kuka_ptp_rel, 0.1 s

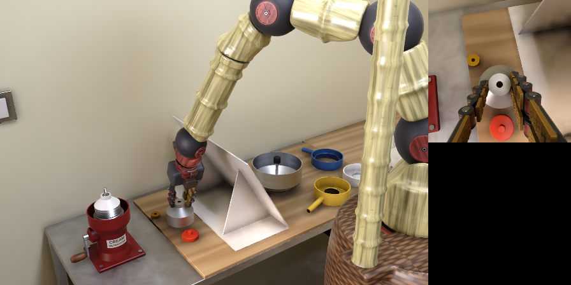R joints -36 25 48 79 -75 17 -72, 614 320 882, 47 -2 -88, -3 -100 0, 35. Torso joints 319. Camera -569 737 1656, 82 -37 -43, -43 -90 -3

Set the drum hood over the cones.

PTP_REL {A1 -1.19, A2 -0.17, A3 -3.63, A4 2.67, A5 3.23, A6 0.28, A7 -3.60}
GRIP(1.2)
